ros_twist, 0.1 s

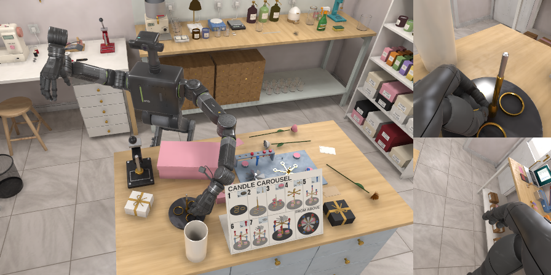R 481 -247 454, 0 0 -100, 100 0 0, 96, tips 15 -12 123, 21 106 124, 4 106 125, -13 107 122, -28 104 102. L 673 365 38, 3 -62 -79, -100 -3 -1, 0, tips 12 -43 121, 17 -51 123, 7 -45 63, -11 -43 56, -23 -42 51. Base. Camera 1431 575 1186, -73 -14 -67, -21 98 2

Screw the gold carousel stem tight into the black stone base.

right_twist: {linear: {x: 0.000, y: 0.000, z: 0.000}, angular: {x: 0.00, y: 0.00, z: 0.00}}
right_gripper: {position: 0.096}
right_thumb: {thumb_x: 0.000, thumb_y: 0.000, thumb_z: 0.000}
right_index: {index_x: 0.000, index_y: 0.000, index_z: 0.000}
right_middle: {middle_x: 0.000, middle_y: 0.000, middle_z: 0.000}
right_ring: {ring_x: 0.000, ring_y: 0.000, ring_z: 0.000}
right_little: {little_x: 0.000, little_y: 0.000, little_z: 0.000}
left_twist: {linear: {x: 0.000, y: 0.000, z: 0.000}, angular: {x: 0.00, y: 0.00, z: 0.00}}
left_gripper: {position: 0.002}
left_thumb: {thumb_x: -0.011, thumb_y: 0.086, thumb_z: 0.023}
left_index: {index_x: -0.019, index_y: -0.105, index_z: 0.023}
left_middle: {middle_x: 0.000, middle_y: 0.000, middle_z: 0.043}
left_ring: {ring_x: 0.010, ring_y: 0.022, ring_z: 0.042}
left_little: {little_x: 0.007, little_y: 0.020, little_z: 0.036}
cmd_vel: {linear: {x: 0.000, y: 0.000}, angular: {z: 0.00}}
